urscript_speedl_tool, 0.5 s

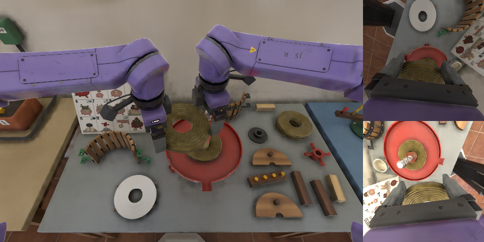R 74 395 322, 1 100 1, 35 1 -94, 94. L -72 394 268, -1 100 -1, -34 0 94, 94. Base. Head 0 52. Camera 756, 0 79 62, 100 0 0

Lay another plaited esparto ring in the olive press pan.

speedl(in_tool([0.038, -0.016, 0.000, 0.00, 0.00, 0.06]), a=5) # right
rq_move(0) # right
speedl(in_tool([-0.037, 0.024, 0.001, 0.01, -0.01, 0.06]), a=5) # left
rq_move(0) # left
set_base([0.000, 0.000, -0.006])
set_head([0.00, 0.00])
